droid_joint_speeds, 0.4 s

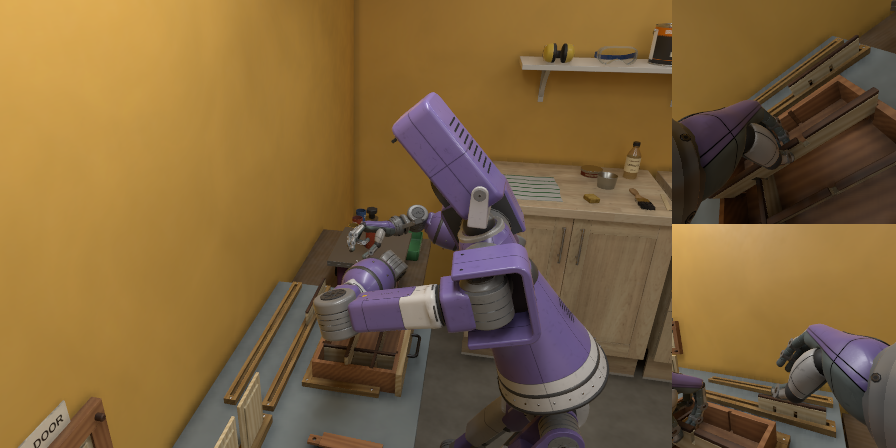R joints -5 44 37 116 113 -47 -20, 412 -324 207, 36 70 -61, 86 0 50, 28, tips 15 25 124, 24 68 125, 6 68 125, -10 40 66. L joints 99 2 -100 110 -140 97 -71, 375 -124 86, -8 -1 -100, -100 1 8, 3, tips 16 -38 125, 23 -56 123, 4 -57 124, -10 -40 66. Torso joints 444. Base. Camera 122 1157 1005, 21 -88 -42, -97 -23 -1

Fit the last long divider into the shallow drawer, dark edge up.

[0.00, 0.00, 0.00, -0.01, 0.00, 0.00, 0.00, 0.71, 0.000, 0.000, 0.000, 0.000, 0.000, 0.000, 0.000, 0.000, 0.000, 0.000, 0.000, 0.000, -0.03, -0.02, -0.05, -0.05, -0.05, -0.04, 0.02, 1.00, 0.000, 0.000, 0.000, 0.000, 0.000, 0.000, 0.000, 0.000, 0.000, 0.000, 0.000, 0.000, 0.000, 0.000, 0.000, 0.000]
